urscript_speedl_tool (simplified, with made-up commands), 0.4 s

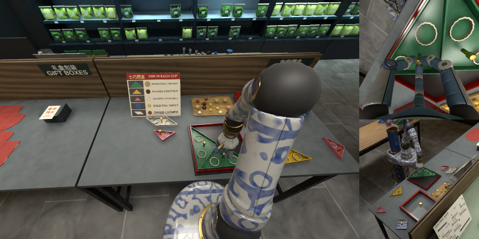R 224 678 361, 4 100 -8, -24 9 97, 8, tips 0 -14 146, 9 5 145, -10 6 145. Base. Camera 750, 0 76 65, 100 0 0

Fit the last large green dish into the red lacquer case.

speedl(in_tool([0.001, 0.001, 0.021, 0.00, 0.00, 0.00]), a=5)
rq_move(255)
set_thumb([0.000, 0.000, 0.000])
set_index([0.000, 0.000, 0.000])
set_middle([0.000, 0.000, 0.000])
set_base([0.000, 0.000, 0.000])
